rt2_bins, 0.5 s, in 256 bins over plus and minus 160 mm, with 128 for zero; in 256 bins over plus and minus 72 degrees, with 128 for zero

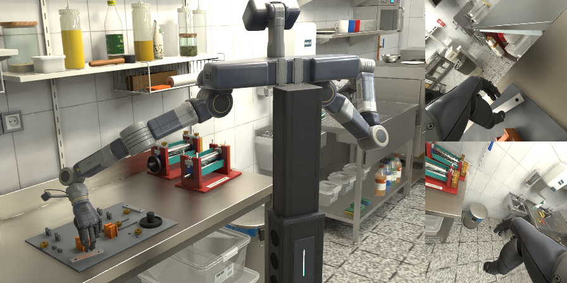R 281 -461 362, 0 0 -100, 100 1 0, 70, tips 15 4 124, 24 89 126, 6 89 125, -10 41 65, -22 39 59. L 74 685 59, 0 0 -100, 96 27 0, 32, tips 15 -23 124, 23 -70 126, 6 -70 126, -10 -40 66, -21 -39 59. Base. Camera -1357 740 768, 91 -33 -26, -35 -94 -3

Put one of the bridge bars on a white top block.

0 128 128 128 128 128 128 68 128 128 128 128 128 128 128 128 128 128 128 128 128 128 128 129 128 101 128 128 128 170 128 128 128 128 128 128 128 128 128 128 128 128 128 128 128 128 128 128
